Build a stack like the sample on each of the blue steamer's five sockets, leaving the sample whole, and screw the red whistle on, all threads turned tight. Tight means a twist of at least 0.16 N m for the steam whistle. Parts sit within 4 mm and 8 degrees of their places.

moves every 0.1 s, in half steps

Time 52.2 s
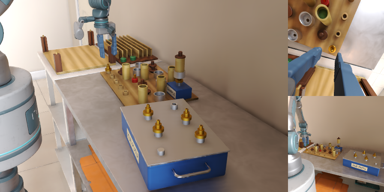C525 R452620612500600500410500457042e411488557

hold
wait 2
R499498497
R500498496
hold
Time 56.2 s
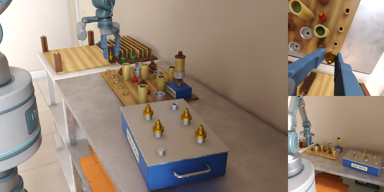C525 R459617599501600501408501461030e413485551

R557466387499520502500
R557480383497522501500
R558488381498522499500
R559490382499522497500
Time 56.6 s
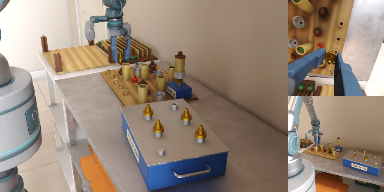C525 R472613574500600501403500476030e418479537

R560492380498522499500
R560490380498522499500
R560490380498522499500
R559492382498522499500
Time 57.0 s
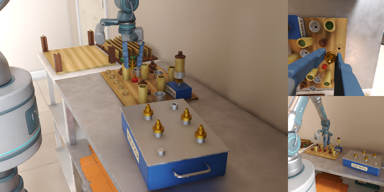C525 R485611549499600501400499493030e423478524

R559492382496522498500
R560492380496522498500
R562490381498522499500
R560492380498522499500
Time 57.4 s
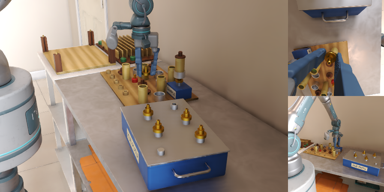C525 R499610524499600501400499509030e429479512

R562492381499522497500
R559492382499522497500
R561490383498522499500
R556494389498520499500
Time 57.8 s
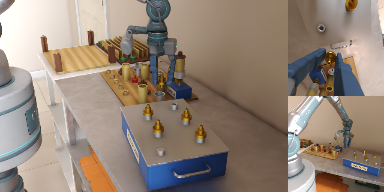C525 R512608498499600501403499526030e436484500

R552498400496518498500
R537506424496514498500
R523514456
R511514481
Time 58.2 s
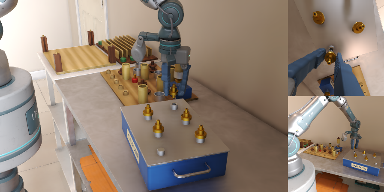C525 R519610485499600500406499533030e442489492

R502506494
hold
hold
hold
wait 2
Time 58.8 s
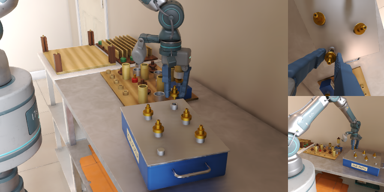C525 R520611484500600500406500533030e442490491

R498498506
hold
hold
R497496501
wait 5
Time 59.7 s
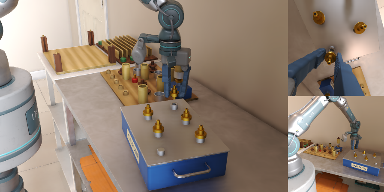C525 R520611484500600500406500533030e442490492

R496504494
R497510488503500499500
R498514490
R498514495
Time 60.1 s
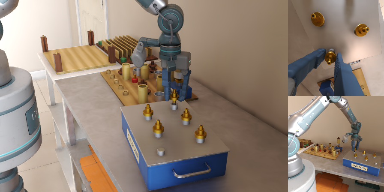C525 R519614482500600501406500533030e443491490

R498516499
R497516501
R497514501
R497510501
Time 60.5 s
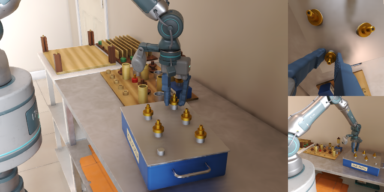C525 R519618482500600501406500533030e445493490

R497504501
hold
hold
R497498501500500500511
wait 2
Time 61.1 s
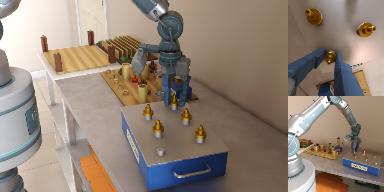C525 R519618482500600501406500533031e445493490

hold
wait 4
R496496500
R495490502
R495476502
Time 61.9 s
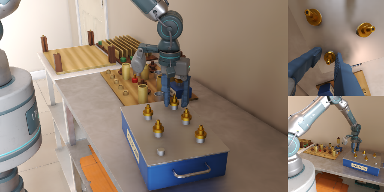C525 R519618482500600501406500533041e444493490

R496460505
R496444515
R496436535
R493444571500506500500
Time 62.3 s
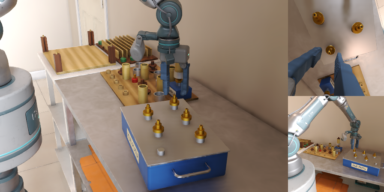C525 R518607486501600501406500533041e440488492

R492454605500510500514
R491460622500512500500
R489460626500514500500
R489460626500514500500
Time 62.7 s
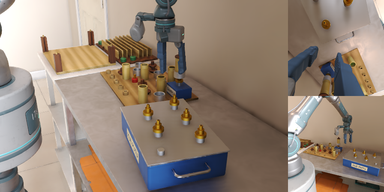C525 R517598510501600500409501542056e435483504

R489462626502514501500
R489464626502514501500
R489468626502514501500
R491478627502514501500
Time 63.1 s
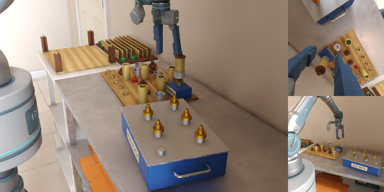C525 R515592535501600499414501550055e432482516

R490492629502514501500
R489512626502514501500
R491534618502512501500
R492566599503510499500
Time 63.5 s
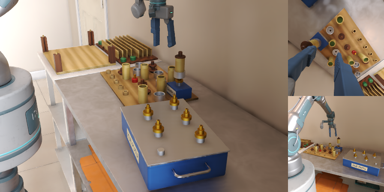C525 R513594565500600499420501560055e434489530

R494590576503508499500
R496598546
R497590523
R499566506503500499500
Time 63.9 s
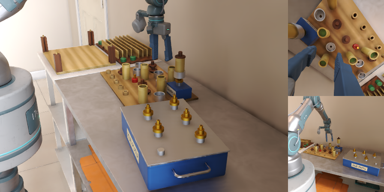C525 R512614578500600499422500563055e440500539

R498540499
R497518497
hold
R499498497
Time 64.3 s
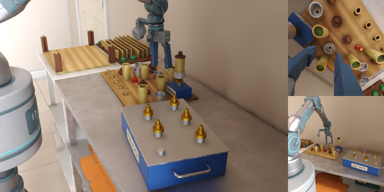C525 R512620578500600500422500563055e442502539

hold
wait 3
R498496495
hold
hold
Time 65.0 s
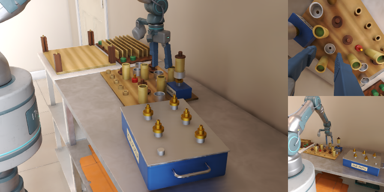C525 R512620578500600500422500563055e442502539

hold
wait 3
R499510497
R500526496
R500550496
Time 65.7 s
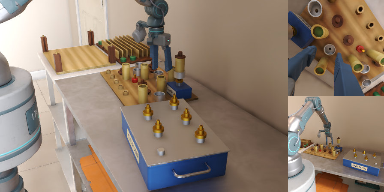C525 R513624577500600500422500563055e443504540

R499566497
R498566499
R498554499
R500532496
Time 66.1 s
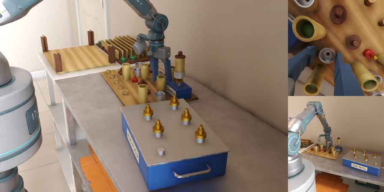C525 R513638577500600500422500563055e447512542

R502516494
hold
hold
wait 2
R498498499500500500460
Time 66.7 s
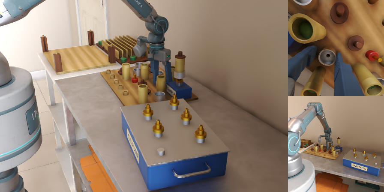C525 R513639577500600500422500563055e448513542

R498498499500500500460
R499496497500500500460
R497496497500500500460
R497496497500500500490
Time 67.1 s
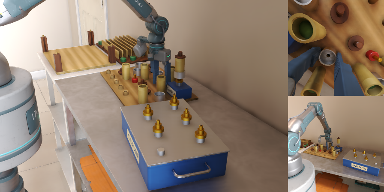C525 R513639577500600500422500563045e448513542

R498496499500500500490
R498486499501500498490
R498470499
R499436497
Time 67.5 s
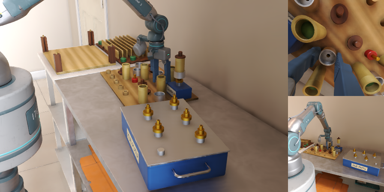C525 R513636577501600500422501563045e447511542

R497402497
R497378492
R496368485499500502500
R497376462
